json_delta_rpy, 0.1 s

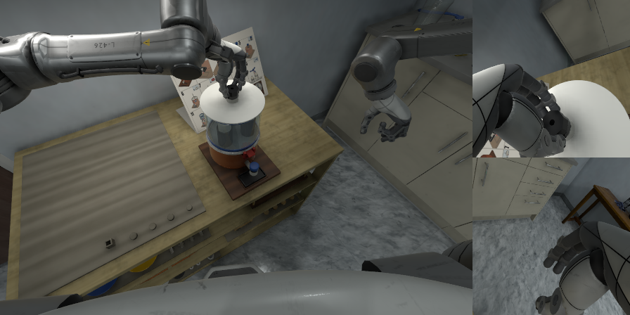R 490 -465 205, 0 0 -100, -51 -86 0, 42, tips 14 22 134, 26 79 135, 7 80 135, -11 44 71. L 593 -43 316, -2 0 -100, -75 66 1, 30, tips 15 -27 134, 25 -73 135, 6 -73 134, -11 -44 65. Base. Head -6 55. Camera 127 -8 669, 56 -6 -83, -10 -100 0

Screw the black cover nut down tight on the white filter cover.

{"right": {"grip": 0.41}, "left": {"position": {"x": 0.1, "y": -0.6, "z": -0.2}, "rotation": {"roll": 0.1, "pitch": -0.1, "yaw": -11.5}, "grip": 0.15, "thumb": {"thumb_x": 0.1, "thumb_y": -1.4, "thumb_z": -0.5}, "index": {"index_x": 0.0, "index_y": 1.7, "index_z": -0.7}, "ring": {"ring_x": 0.0, "ring_y": -0.1, "ring_z": -0.9}}}
